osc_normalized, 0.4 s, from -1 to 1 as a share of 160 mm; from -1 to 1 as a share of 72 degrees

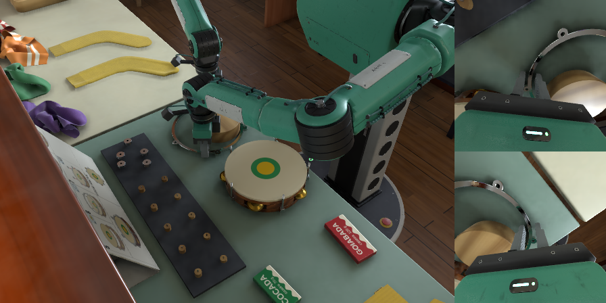R 402 -243 18, 0 1 -100, -59 -81 -1, 22. L 525 -76 17, 0 0 -100, -60 -80 1, 22. Base. Camera 967 675 877, -40 -58 -71, -82 58 -1

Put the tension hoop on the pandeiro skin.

[0.000, 0.000, -0.021, -0.002, -0.002, 0.000, 0.61, -0.002, 0.002, -0.026, 0.000, 0.000, 0.000, 0.60, 0.000, 0.000, 0.000]
